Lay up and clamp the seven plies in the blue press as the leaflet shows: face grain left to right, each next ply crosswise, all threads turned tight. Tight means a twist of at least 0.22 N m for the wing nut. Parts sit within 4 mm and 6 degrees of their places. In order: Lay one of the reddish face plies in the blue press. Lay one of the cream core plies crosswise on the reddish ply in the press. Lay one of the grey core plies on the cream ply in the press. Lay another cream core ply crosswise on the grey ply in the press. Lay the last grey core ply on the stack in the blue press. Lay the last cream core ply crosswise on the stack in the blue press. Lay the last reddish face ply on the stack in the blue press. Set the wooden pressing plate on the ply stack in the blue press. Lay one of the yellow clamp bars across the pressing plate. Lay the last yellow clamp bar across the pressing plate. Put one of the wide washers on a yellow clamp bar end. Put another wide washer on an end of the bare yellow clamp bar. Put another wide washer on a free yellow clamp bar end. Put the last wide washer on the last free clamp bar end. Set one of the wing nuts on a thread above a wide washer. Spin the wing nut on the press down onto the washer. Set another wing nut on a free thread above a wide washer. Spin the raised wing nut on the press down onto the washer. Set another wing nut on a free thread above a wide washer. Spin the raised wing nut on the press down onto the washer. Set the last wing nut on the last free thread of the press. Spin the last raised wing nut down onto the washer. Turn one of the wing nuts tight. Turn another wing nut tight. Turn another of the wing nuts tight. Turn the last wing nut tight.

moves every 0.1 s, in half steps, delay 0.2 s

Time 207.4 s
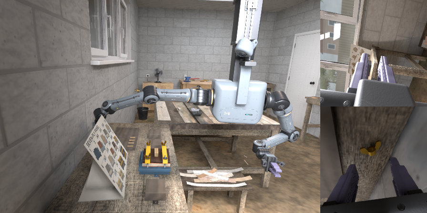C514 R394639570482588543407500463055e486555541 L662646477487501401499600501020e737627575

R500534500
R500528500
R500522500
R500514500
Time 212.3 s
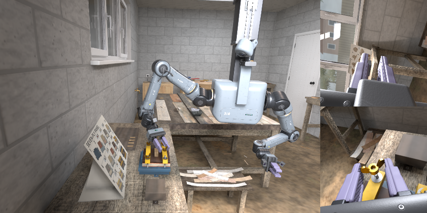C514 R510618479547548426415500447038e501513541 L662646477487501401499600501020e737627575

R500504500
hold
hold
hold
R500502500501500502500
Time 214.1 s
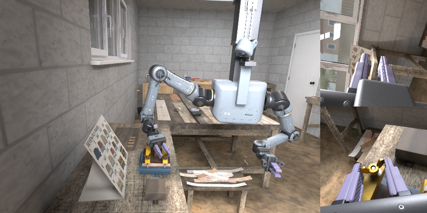C514 R510625479546548425415498447038e497521540 L662646477487501401499600501020e737627575

hold
hold
hold
R500500500500500500514
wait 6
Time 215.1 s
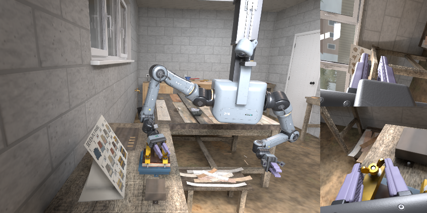C514 R510625479546548425415498447044e497520540 L662646477487501401499600501020e737627575

hold
R500500500517500509500e526466485
R500498500543500524500
R499494498558500534500e629392419
R502496499565500539500
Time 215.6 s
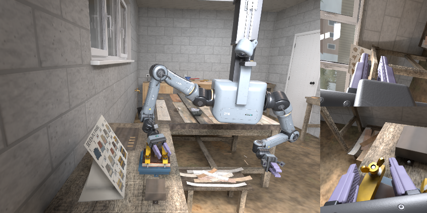C514 R510625479545553428415499447052e499518538 L662646477487501401499600501020e737627575

R503496501569500542500
R501498502574500546500
R500496500577500548500e685502409
R509496488554492536500e638522432
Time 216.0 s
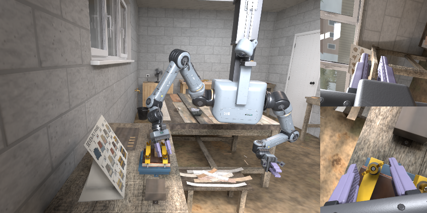C514 R510624479524589462416500446052e532498519 L662646477487501401499600501020e737627575

R521498472522478515500e584530453
R512500464506470503500e544532464
R495500459500470500500e521534468
R478500460500470500500e505536468
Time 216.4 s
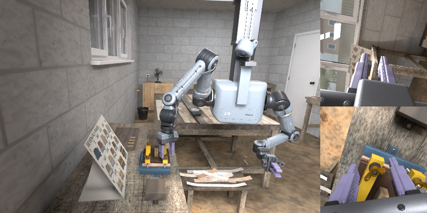C514 R512624476500600500420500440052e562501504 L663646477487501401500600501020e737627575

R469502469500470500500e494536469
R474500482500478500500e491526480
R488500495e496510493
Re497502499
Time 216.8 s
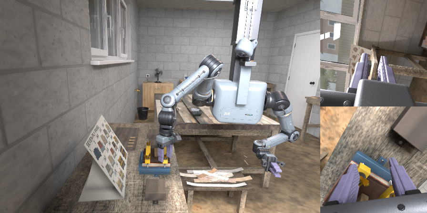C514 R509624468500600500436500423052e564509497 L662646477487501401499600501020e737627575

hold
R500500500
R481500506
R454502516499500498500
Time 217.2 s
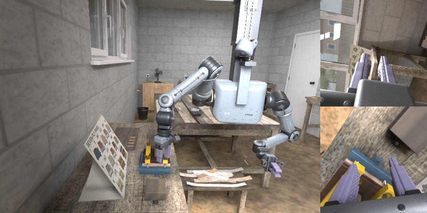C514 R507624467500600500439500421052e564510496 L662646477487501401499600501020e737627575

R451502536
R462500555
R497500552
R532502537
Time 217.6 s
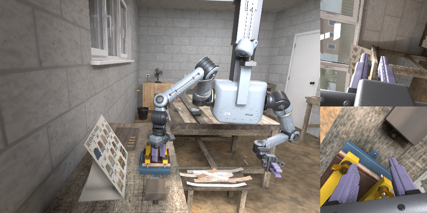C514 R500624471501600500439500421052e558511496 L662646477487501401499600501020e737627575

R554502511
R564500483e549490505
R555500458e536496503
R536500441e517504497
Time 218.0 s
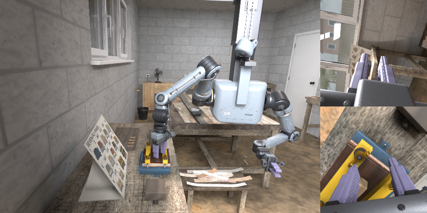C514 R504624479500600499438500421051e564509496 L662646477487501401499600501020e737627575

R500500447e492508493
R468500463
R446500489e464518488
R435498518498500501500e467522486
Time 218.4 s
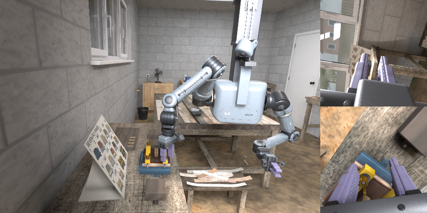C514 R512624469500600500439501421052e567509496 L663646477487501401500600501020e737627575

R446500544
R469500559
R502500554
R534500536
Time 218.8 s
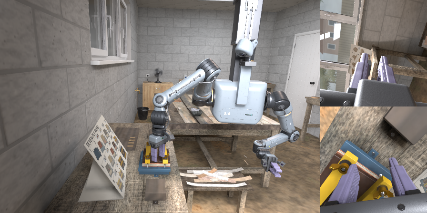C514 R500624471500600500439500421052e560513494 L662646477487501401499600501020e737627575

R555502508
R564502480
R554502456
R531500441e512502500
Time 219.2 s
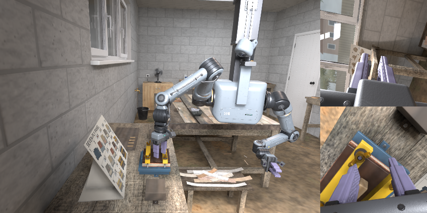C514 R505624478500600499438499421051e566511495 L662646477487501401499600501020e737627575

R496498447e483504498
R464498465e462508494
R444498494e453508494
R435500523e453506498
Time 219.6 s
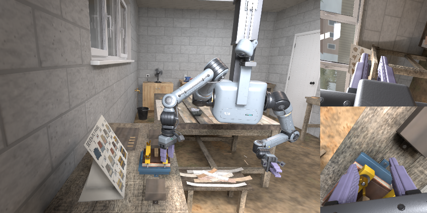C514 R511624468500600500439500421052e569512494 L663646477487501401500600501020e737627575

R447500545e467500502
R471500559e487494505
R508500551
R539502533
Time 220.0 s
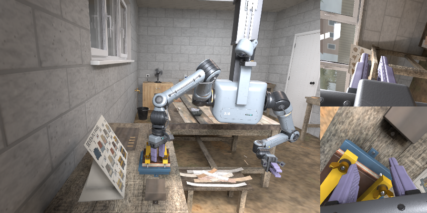C514 R499624472500600500438500421051e560513494 L662646477487501401499600501020e737627575

R558502505
R565502477
R553500455
R529500441
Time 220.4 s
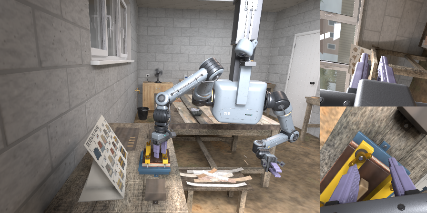C514 R505624478500600499438499421051e566512494 L662646477487501401499600501020e737627575

R492500449e480506497
R461500467e457506497
R441498496
R437498526
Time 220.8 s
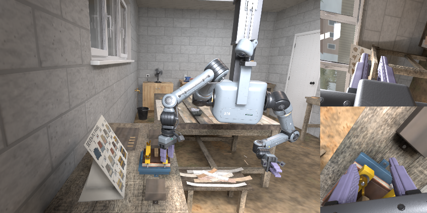C514 R511624468500600500439500421052e570513494 L663646477487501401500600501020e737627575

R453500547
R476500559
R509502550
R540502530
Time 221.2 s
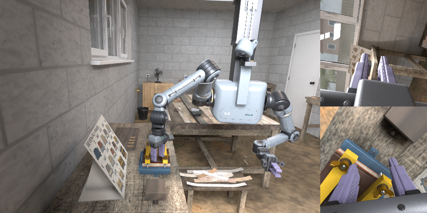C514 R499624472500600500439500421051e560514493 L662646477487501401499600501020e737627575

R558502502e546490504
R563502474e546492504
R549500452
R526498440
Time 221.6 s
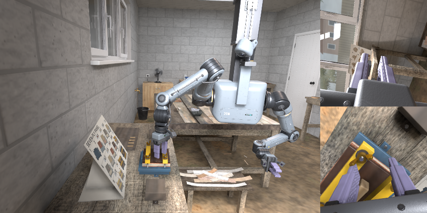C514 R505624478500600499438499421051e567512494 L662646477487501401499600501020e737627575

R488500454
R458500478
R458500494
hold
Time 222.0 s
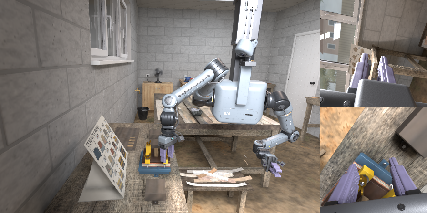C514 R511624468500600500439500421052e569513494 L663646477487501401500600501020e737627575

hold
hold
R500476500500500500470
R494458506501504502500
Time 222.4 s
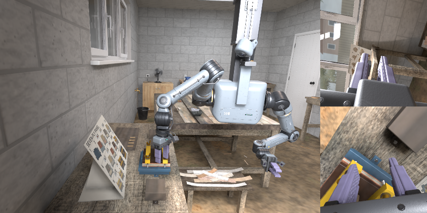C514 R506624467500600500439500421052e565514493 L662646477487501401499600501020e737627575

R469466535505522504500e494476517
R448486570510540506500e477484513
R434494587511550508500e468492509
R432494591513554511500e467498507
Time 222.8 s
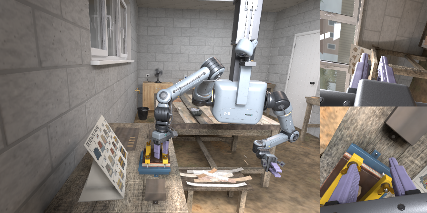C514 R503618470499600501433500426052e565510495 L662646477487501401499600501020e737627575

R435494600515558510500e467498507
R441492613517562511500e464498506
R446492624518566513500e463498507
R448492629518566513500e456500508
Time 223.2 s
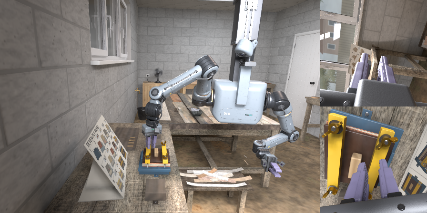C514 R488617491495599512409500459022e558509497 L662646477487501401499600501020e737627575

R463492635520566512500e459504509
R476490637523568512500e464504509
R487488640524568514500e464506509
R494486641524568514500e459506509
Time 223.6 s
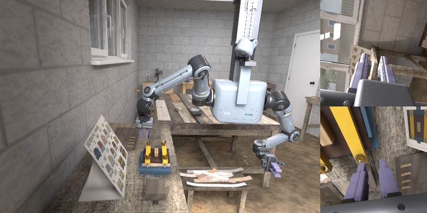C514 R478615519497596528400494508022e549509499 L662646477487501401499600501020e737627575

R507484640526566513500e459510509
R518482639527566512500e461512508
R529478635530564513500e461514508
R538476634533564514500e461516508
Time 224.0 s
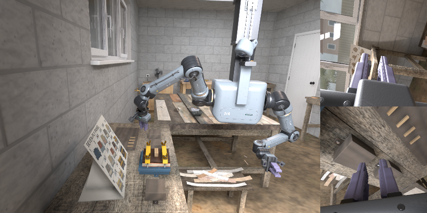C514 R477612550507589545418479554022e540510502 L662646477487501401499600501020e737627575

R545472630535564513500e457518510
R553470628535564513500e452522513
R563462621537562514500e456524511
R572458613542560513500e459528509
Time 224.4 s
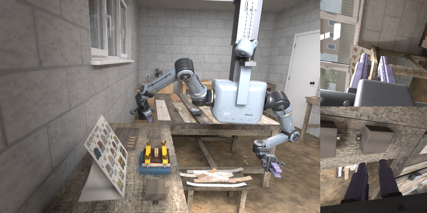C514 R485607580524579557456457578022e531513504 L662646477487501401499600501020e737627575

R582452606545558511500e459532509
R585448599547558510500e455534514
R589442595547556510500
R593436588549556509500
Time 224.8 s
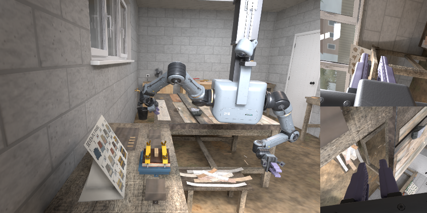C514 R500598605545564563498430572022e521518507 L662646477487501401499600501020e737627575

R598428574553554509500
R601422563557552507500
R602414551560548505500
R601408542561546503500
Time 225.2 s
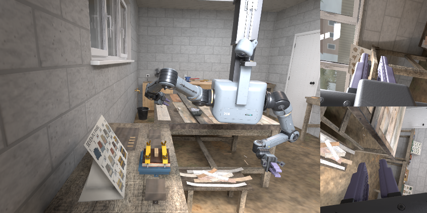C514 R521584624567545559529411535022e510527512 L662646477487501401499600501020e737627575

R599404530561546503500e452548541
R596398520563544502500e453544551
R591394507566542500500
R588390494568540499500
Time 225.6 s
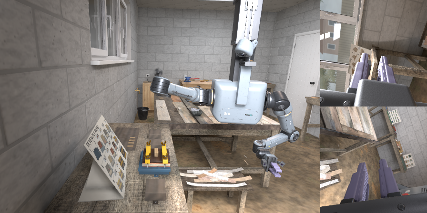C514 R543564634586524546536409480022e499538519 L662646477487501401499600501020e737627575

R583386481569536496500
R577386469568534494500
R569386455567534493500
R562384443566532491500
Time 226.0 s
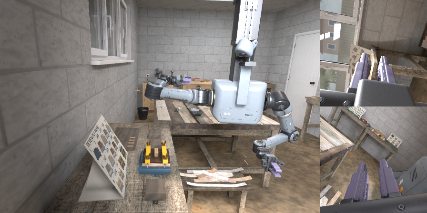C514 R563540633597505525522433429022e490548532 L662646477487501401499600501020e737627575

R552388430565530489500
R541400425559526488500
R521440452536516491500
R506480485
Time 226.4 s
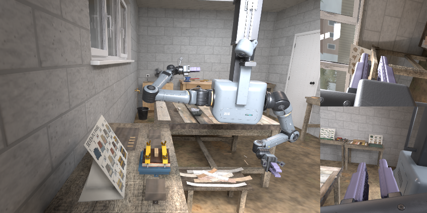C514 R577515620600494499498476403022e485555548 L662646477487501401499600501020e737627575

R500498500
hold
R502494495503502498500
R511460457525510495500
